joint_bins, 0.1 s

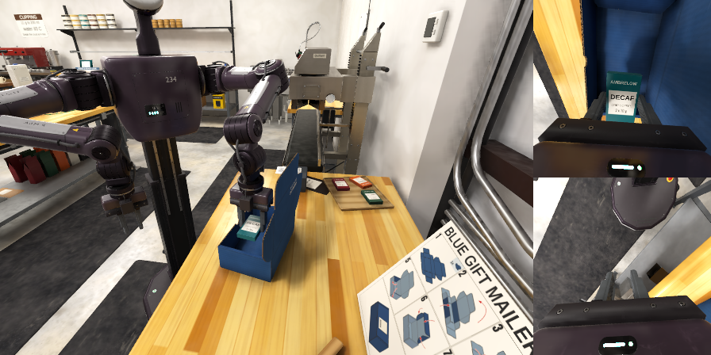R joints 86 58 -108 131 -74 -16 161, 317 -203 94, 0 1 -100, 0 100 1, 30. L joints 97 15 -114 73 -71 13 94, 557 85 129, 0 0 -100, 81 58 0, 54. Torso joints 847. Base. Camera 1077 -217 596, -74 50 -46, 56 83 0

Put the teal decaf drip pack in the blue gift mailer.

128 128 128 128 128 128 128 69 124 127 127 125 131 126 127 114 128 128 128 128
